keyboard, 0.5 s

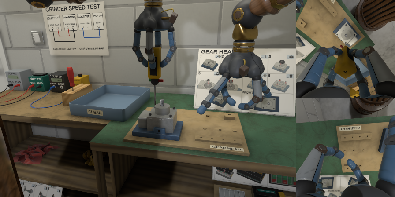R 281 267 647, 0 100 0, -43 0 90, 19, tips 0 -19 163, 146 0 157, 0 19 163, -146 0 157. L 18 128 749, 0 100 0, -25 0 -97, 36, tips 0 27 178, 27 0 178, 0 -28 178, -28 0 178. Base. Camera 1251, -1 33 94, 100 4 0

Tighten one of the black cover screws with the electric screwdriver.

R> x1 L> f6 x15
